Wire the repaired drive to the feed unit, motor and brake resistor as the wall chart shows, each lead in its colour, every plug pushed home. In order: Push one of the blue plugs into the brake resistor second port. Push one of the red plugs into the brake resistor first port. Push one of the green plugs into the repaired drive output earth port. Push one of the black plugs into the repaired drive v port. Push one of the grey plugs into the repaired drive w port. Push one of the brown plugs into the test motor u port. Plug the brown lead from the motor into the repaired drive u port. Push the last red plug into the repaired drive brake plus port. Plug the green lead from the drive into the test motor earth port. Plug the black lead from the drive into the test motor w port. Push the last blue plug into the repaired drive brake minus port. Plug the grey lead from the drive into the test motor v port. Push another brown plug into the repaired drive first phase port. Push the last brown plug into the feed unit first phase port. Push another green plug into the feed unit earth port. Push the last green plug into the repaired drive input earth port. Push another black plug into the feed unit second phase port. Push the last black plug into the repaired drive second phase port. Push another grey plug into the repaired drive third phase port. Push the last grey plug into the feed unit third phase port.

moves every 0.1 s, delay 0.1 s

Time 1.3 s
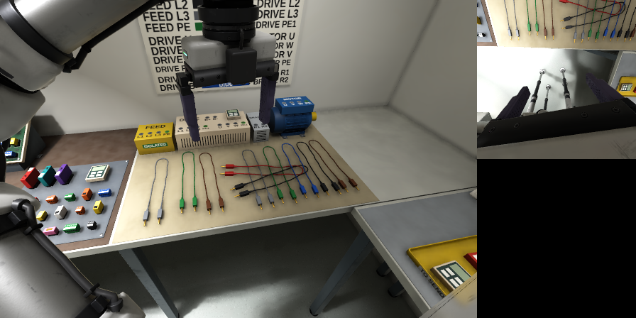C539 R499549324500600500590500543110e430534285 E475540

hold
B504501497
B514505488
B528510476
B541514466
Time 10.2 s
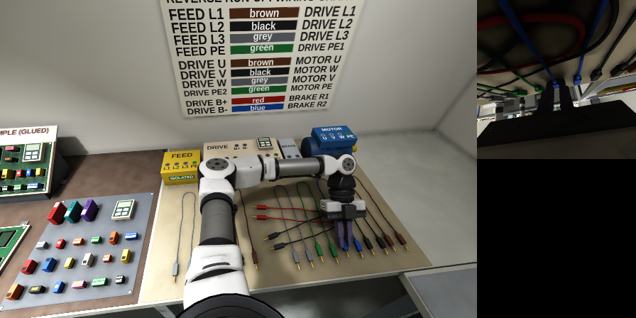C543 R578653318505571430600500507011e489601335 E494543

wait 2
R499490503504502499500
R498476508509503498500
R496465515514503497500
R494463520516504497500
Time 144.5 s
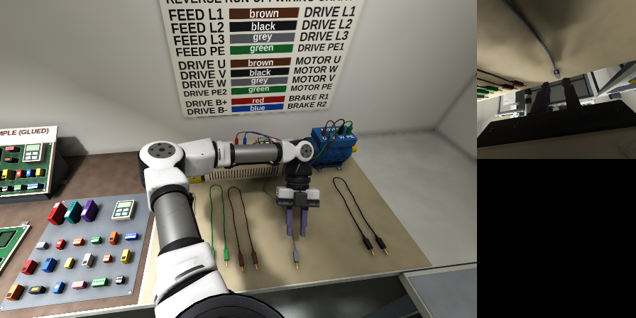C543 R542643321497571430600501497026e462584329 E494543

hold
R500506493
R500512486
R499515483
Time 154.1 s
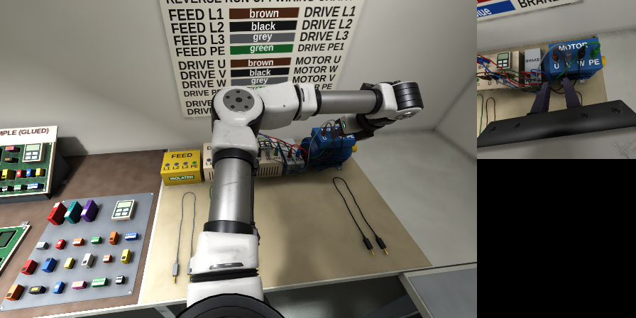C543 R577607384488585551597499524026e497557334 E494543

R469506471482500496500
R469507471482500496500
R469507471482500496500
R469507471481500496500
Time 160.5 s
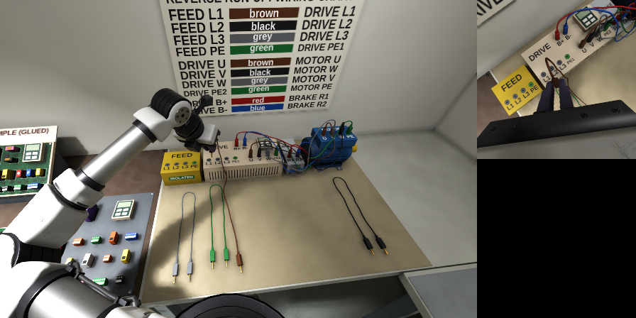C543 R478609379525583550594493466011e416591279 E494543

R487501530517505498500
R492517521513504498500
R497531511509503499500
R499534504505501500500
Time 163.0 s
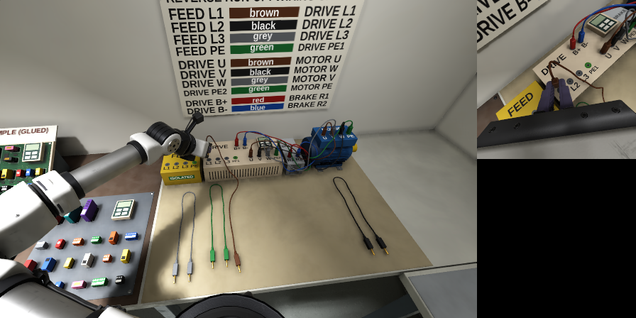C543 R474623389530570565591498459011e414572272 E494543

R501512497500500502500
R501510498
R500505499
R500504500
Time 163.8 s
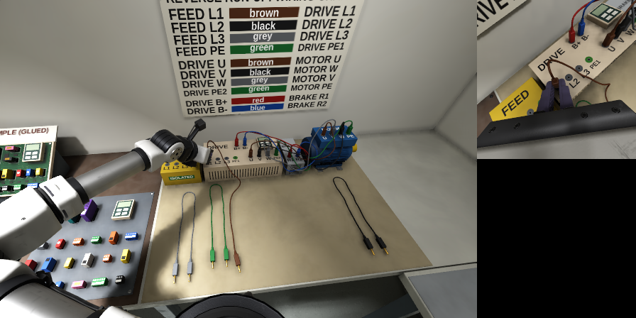C543 R474629388529570565591500459011e414574272 E494543

R501504500
hold
hold
hold
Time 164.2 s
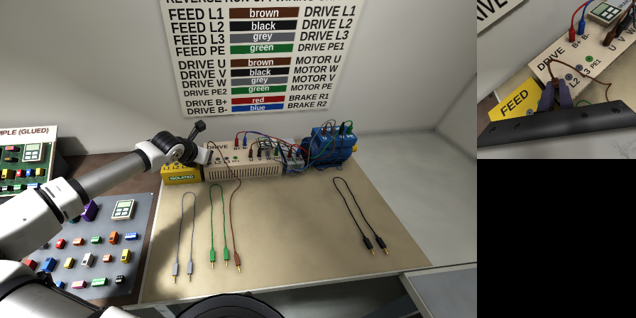C543 R474629388529570565591500459011e414574272 E494543

R501506501
R501511501499500500500
R501513501
R501516502498500501500
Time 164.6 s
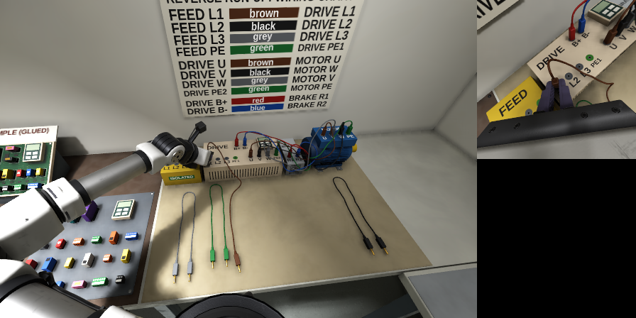C543 R474631389529570565591501459011e414576273 E494543

R502516502
R502514502
hold
hold
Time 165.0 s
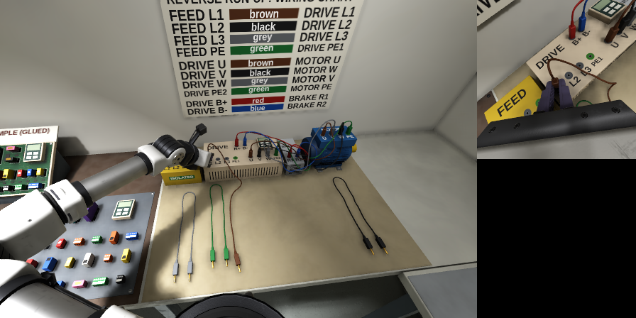C543 R474632389528570566591501459011e414576274 E494543

R501510501
R501505501498500500500
R501502500499500500500
R501499500
hold
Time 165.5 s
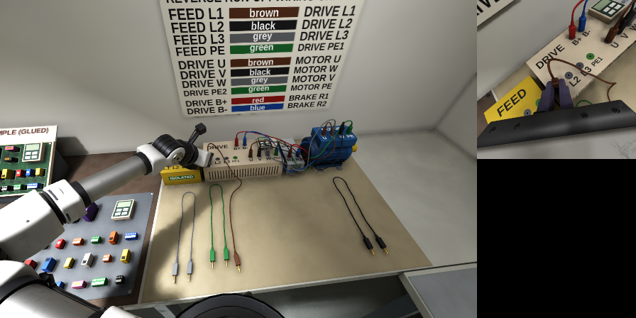C543 R474631388528570565591501460011e414575272 E494543

hold
R501499500500501500510
R501499500500501500509
hold
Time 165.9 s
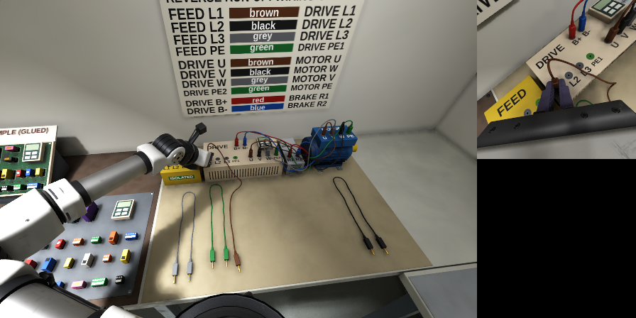C543 R474631388529571565591501459011e414575272 E494543

hold
hold
R499500500
R498498498
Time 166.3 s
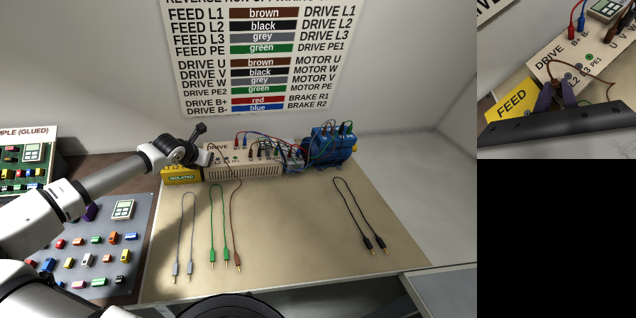C543 R475631388529571565591501459020e414575273 E494543

R495490491
R492481482500499500500
R493478474496498500500
R496480470492497501506
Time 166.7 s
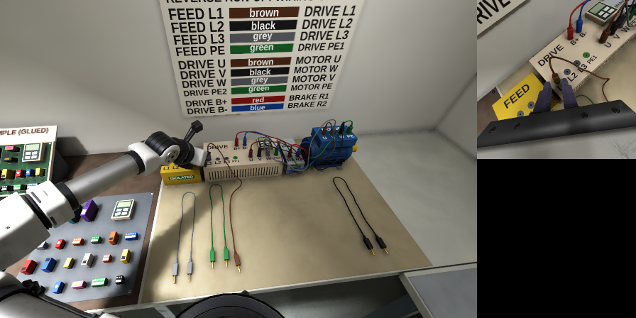C543 R472624381528572564592500460020e413570265 E494543

R501487471488495503500
R506495473484493503500
R509499475483493503500
R510502476483493503500
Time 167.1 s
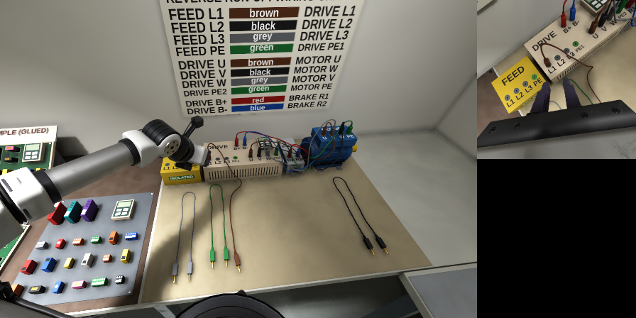C543 R474621369520585549595496469026e415557264 E494543

R510503477482493504500e507489517
R510502478482493504500e505498519
R510503479483493503500e504505520
R510503478483492503500e505503520
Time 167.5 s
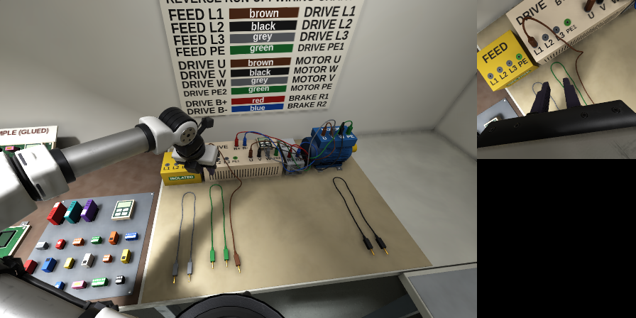C543 R478622359511596527598494481026e418555272 E494543

R510504477483492503500
R510505477483493503500
R510506477482493502500
R510506478482493502500e507505520
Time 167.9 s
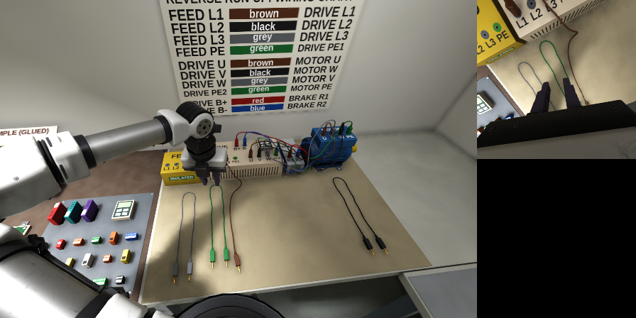C543 R483624349505600503600495494026e421553280 E494543

R511508478483493501500e504516520
R511510477483493501500e504514518
R510511477482493501500
R511511477482493500500
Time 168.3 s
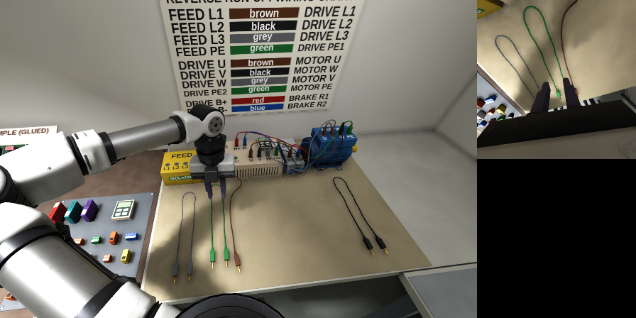C543 R487628339505597478600497506026e423558288 E494543

R511513476483493499500
R511514476483493499500
R511516477483493499500
R511517477483493498500e505508511
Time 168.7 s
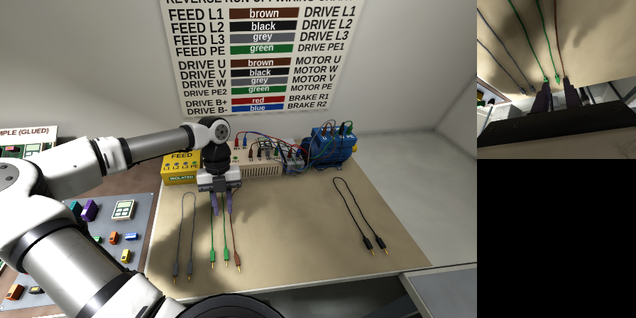C543 R492634329510588454599498517026e425563293 E494543

R511518477483492498500e504511510
R510518478484492498500e501516507
R509516481486494497500
R507512486489496498500
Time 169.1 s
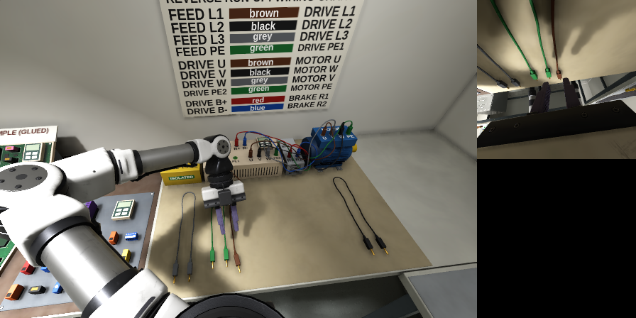C543 R497641320519575436596500528026e426569296 E494543

R504506492494498499500
hold
hold
hold
R502505492500500500490
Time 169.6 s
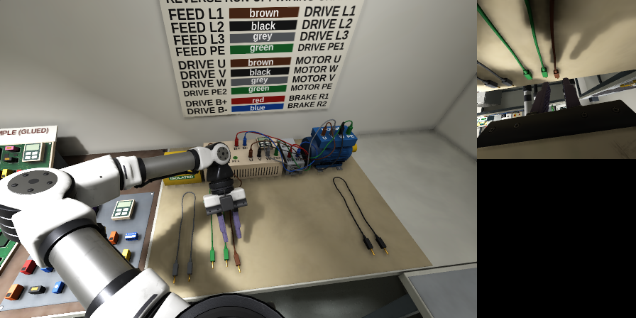C543 R498643318521571433595501530026e426572297 E494543

R505510483500501500500
R506511480500502500500
R506510481500502500500
R504510487
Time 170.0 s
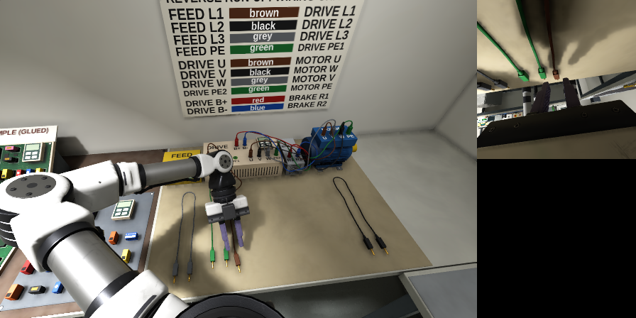C543 R500647311519571432596501528018e425574296 E494543

R502510492
R501511496
R501511497
hold
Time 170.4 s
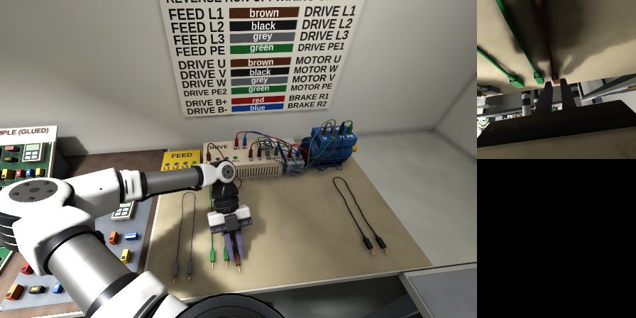C543 R501651308519571432596501528016e424577295 E494543

R500502500
R500501500501501500484
hold
R500500500500500500500
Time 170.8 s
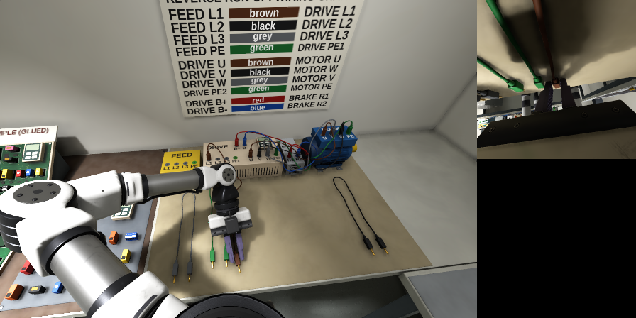C543 R501653308518572433596500527016e424577296 E494543

hold
hold
hold
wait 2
R497485504505500501500e498483494
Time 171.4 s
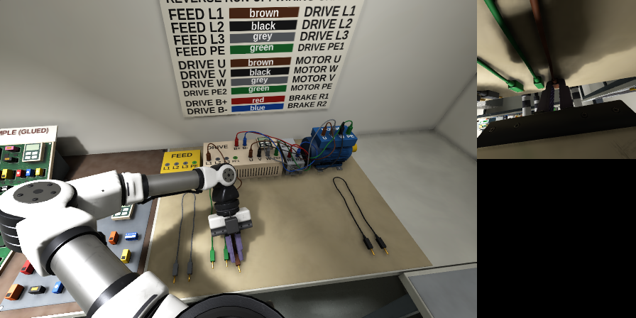C543 R501653308519571433596500527011e424577296 E494543

R493470509510501502500e495469487
R488461514514501503500e494462480
R484459520516501503500e495462476
R479462528517501503500e496466475
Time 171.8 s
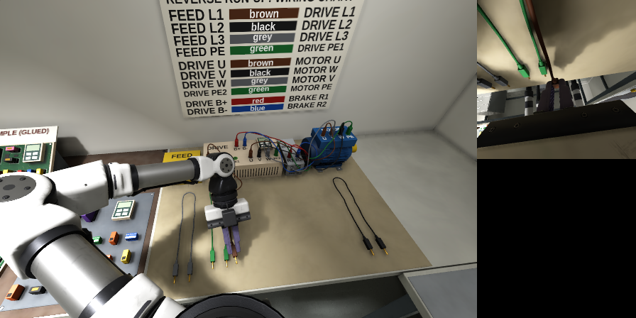C543 R497640312515582445597500526011e422562288 E494543

R474467534518501503500e497472476
R471473539518501503500e496482479
R470476541517502503500e493501484
R469478542517501504500e493506487
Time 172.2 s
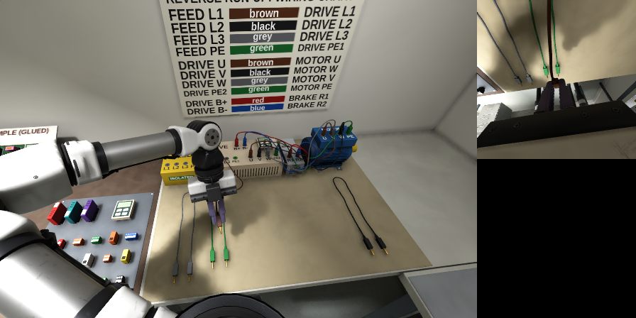C543 R486626327511594468597497524011e420555279 E494543

R469479542518501504500e496499488
R469478542518501504500e498492488
R469478542518501503500
R469478542518501503500
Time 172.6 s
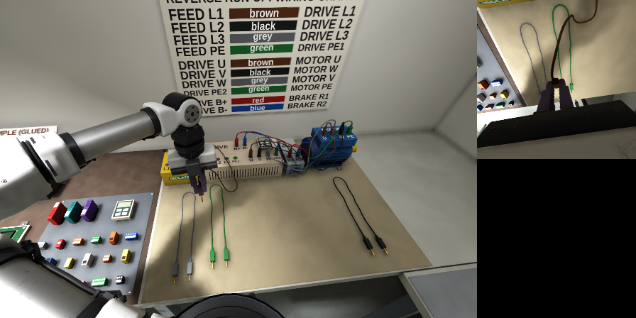C543 R472617345505600494598497522011e419554274 E494543

R469478542518501504500
R469478543518501504500
R469478543518501503500
R469478543518501503500
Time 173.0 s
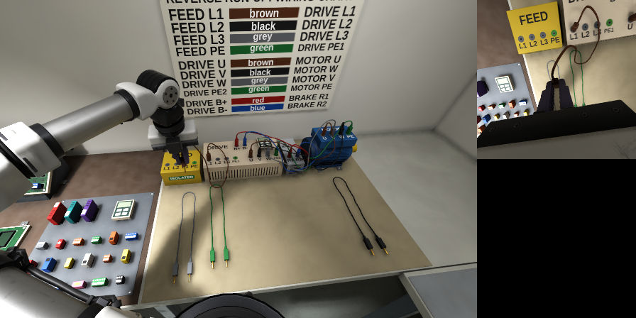C543 R458607364500598520598496519011e418554271 E494543

R469478543518501504500
R469479543518501504500
R470481542518501504500
R473487539518502503500
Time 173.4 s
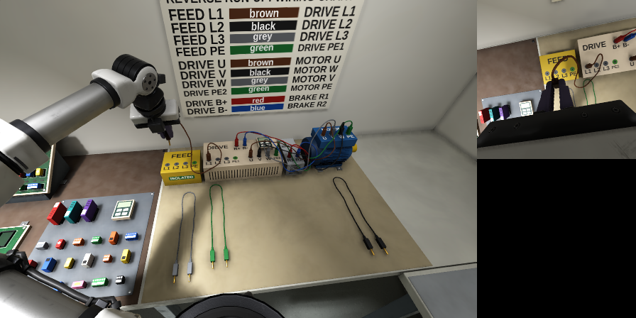C543 R445597382495590544599497516011e417557272 E494543

R477497534519502503500
R485517521518501503500e493515489
R494534505516501503500e491517480
R501537484510501502500e489520471
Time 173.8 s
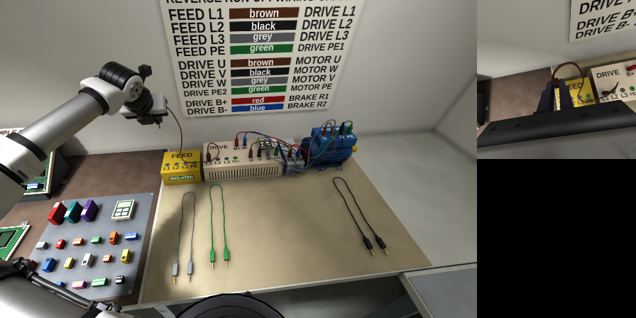C543 R436600394492575566599498514011e414563267 E494543

R505532470505500500500e490518467
R504530474
R503532485
R502532494499501500500
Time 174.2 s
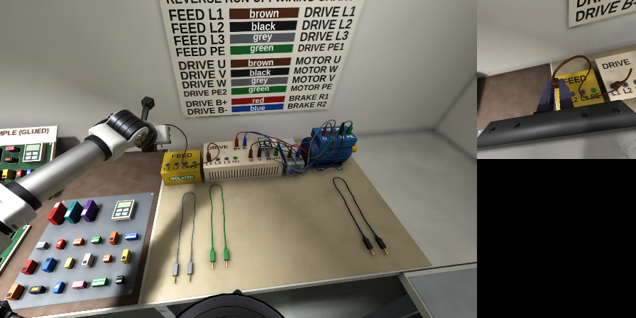C543 R437614384492569571599498513011e411571258 E494543

R501528499
R500516500
R500506500
hold
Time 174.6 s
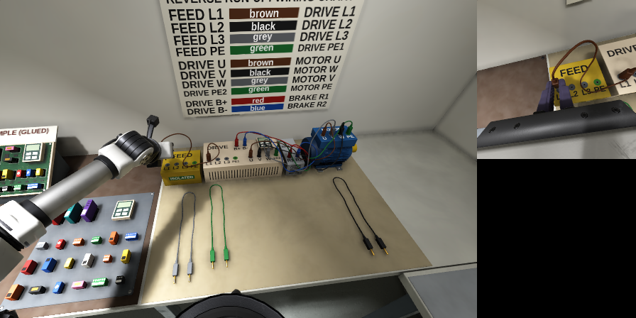C543 R437623383492570571599498512011e411575257 E494543

hold
R500505500
R500509500499500501500
R500511501
R500511501
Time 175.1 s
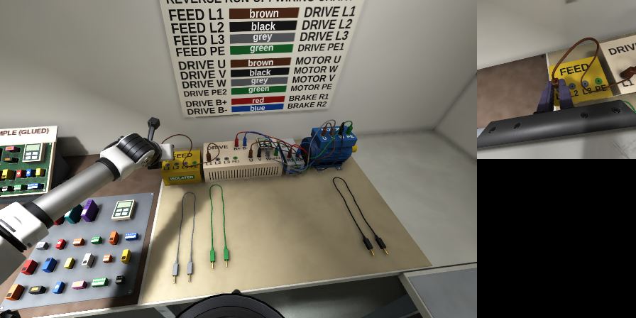C543 R438626384492570571599499512011e411577258 E494543

R500509500
R500507500
R500508500
R500508500
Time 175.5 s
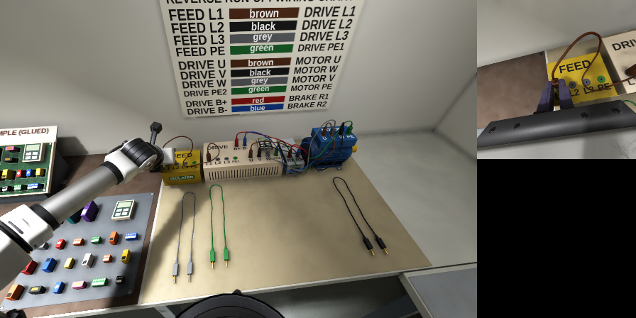C543 R437630384492571570599499513011e411579259 E494543

R500505499
hold
hold
hold
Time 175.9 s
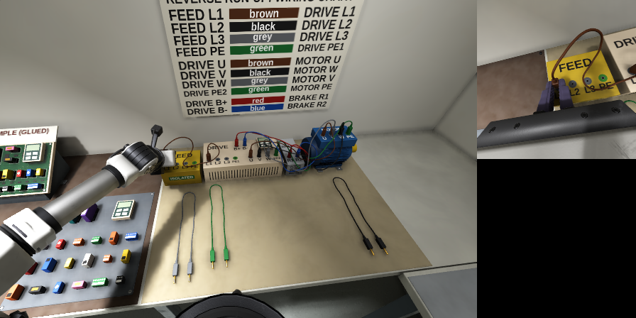C543 R437631384492570571599499513011e411580258 E494543

R500506500
R500511500498500500500
R500514501
R500515501
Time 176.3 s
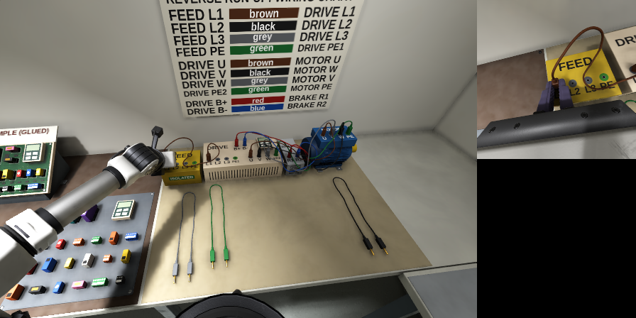C543 R437633384491570571599500512011e411581259 E494543

R500514501498500500500
R500513501
hold
hold
R500509501
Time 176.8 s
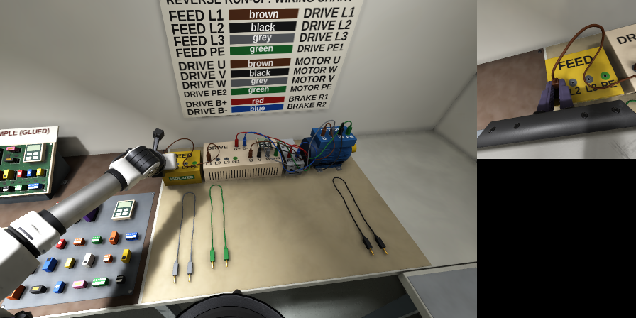C543 R437634384491570571599500512011e411582259 E494543

R500505500498499499500
R500501500
R500499499499500500500
R500498499
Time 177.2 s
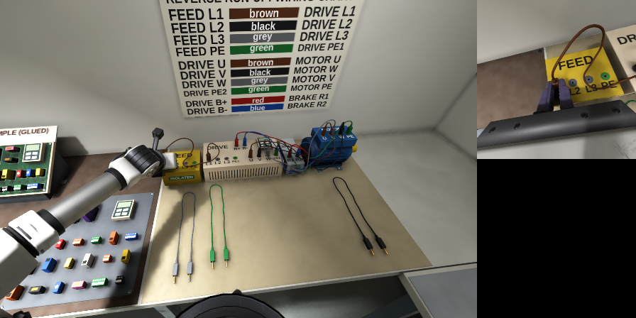C543 R437634384491570571599500513011e411581259 E494543

hold
hold
R501498499500500500510
R500498499500500500509
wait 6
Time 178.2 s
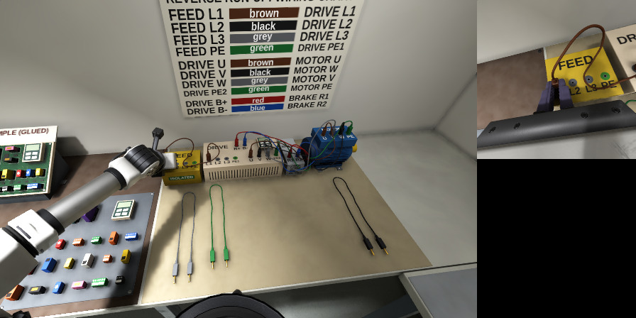C543 R437634384491570571599500513011e411581258 E494543

hold
hold
R501495495
R502485485e499492486
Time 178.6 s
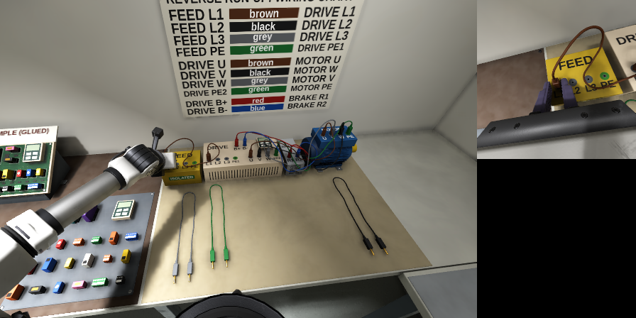C543 R437633383491570571599500513020e411580258 E494543

R505478476498500500500e499485481
R508478471494500499500
R512483471489500498506
R515491472485499498500
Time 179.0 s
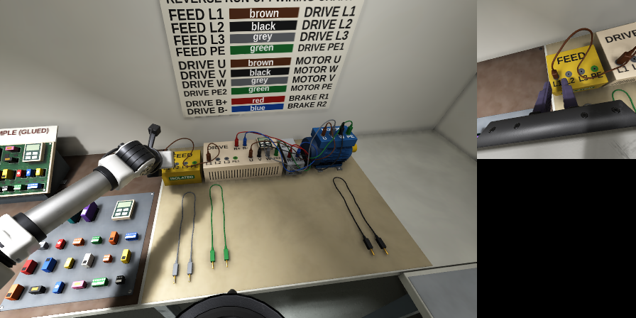C543 R440625373492574566599500513020e411571251 E494543

R517496474482499498500
R518500477481499497500
R518501478481500497500
R517502478481500497500
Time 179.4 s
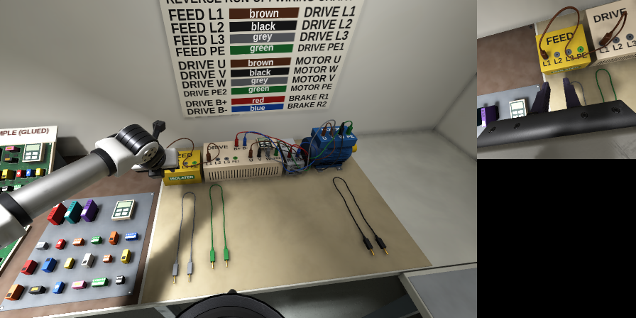C543 R447623362494589545599499515026e413560255 E494543

R517502479480499497500
R517502479481499497500
R518503479481499497500
R517504479481499497500
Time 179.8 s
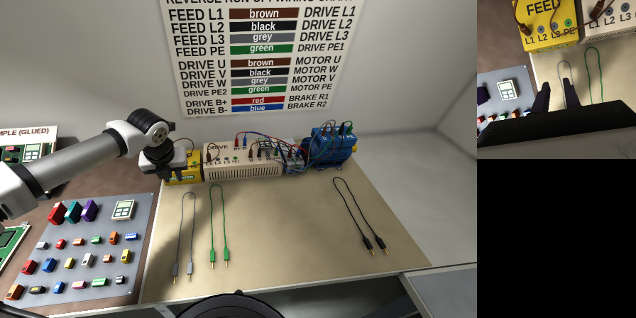C543 R455624352498598518599499516026e416555263 E494543

R517506478481500497500
R517508478481500497500
R518509478481499497500
R518510478481499498500
